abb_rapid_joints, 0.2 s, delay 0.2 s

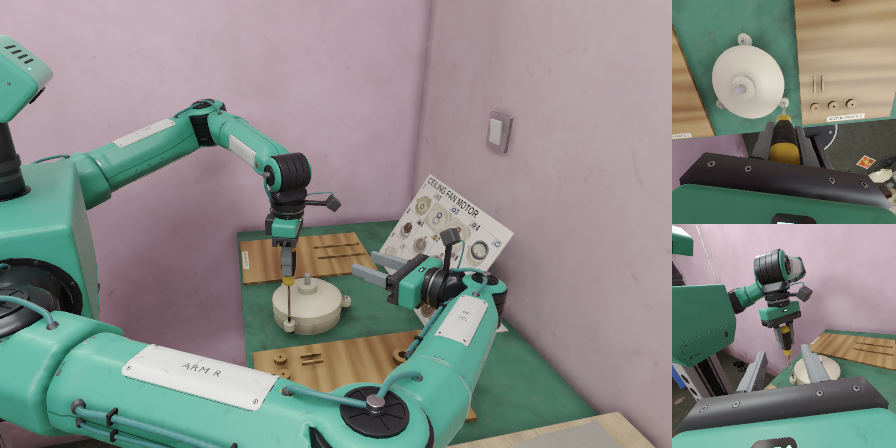R joints 89 48 -97 80 0 82 -98, 590 -163 262, -42 91 -3, 91 42 1, 50. L joints 107 21 -98 105 -75 85 -128, 504 13 190, -1 2 -100, -52 -85 -1, 29. Torso joints 624. Base. Camera 207 -744 651, 43 80 -41, 88 -47 2
T_ROB_R: MoveAbsJ [89.4,47.6,-96.8,80.4,-0.2,82.1,-97.5], vmax, fine, tool0;
T_ROB_R: g_MoveTo 50.4;
T_ROB_L: MoveAbsJ [106.8,20.7,-97.8,105.4,-75.3,85.3,-128.5], vmax, fine, tool0;
T_ROB_L: g_MoveTo 28.8;
Set_torso [624.4];
Set_base [0.0,0.0,0.0];

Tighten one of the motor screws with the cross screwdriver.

T_ROB_R: MoveAbsJ [89.5,47.6,-96.8,80.5,-0.2,82.1,-97.4], vmax, fine, tool0;
T_ROB_L: MoveAbsJ [107.6,21.0,-97.8,105.2,-74.0,84.9,-124.4], vmax, fine, tool0;
T_ROB_L: g_MoveTo 18.9;
Set_torso [623.4];
Set_base [0.0,-0.1,0.0];
